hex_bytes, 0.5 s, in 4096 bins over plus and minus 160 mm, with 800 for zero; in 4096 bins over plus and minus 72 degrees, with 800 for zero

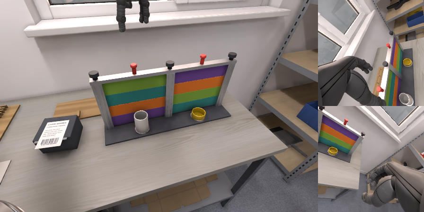R 374 175 197, 0 100 0, 19 0 98, 21, tips 13 22 104, 20 56 105, 6 57 106, -8 34 55, -18 33 50. L -57 88 388, 0 100 0, -47 0 -88, 69, tips 12 2 104, 20 -80 106, 6 -80 105, -8 -34 55, -18 -32 50. Base. Head 20 41. Camera 498, 0 66 75, 100 0 0

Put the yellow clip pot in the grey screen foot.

8048007FF800800800BA28008008008008008008008008008008008008008008007FD8047F9800800800232800800800800800800800800800800800800800800800800800800800800
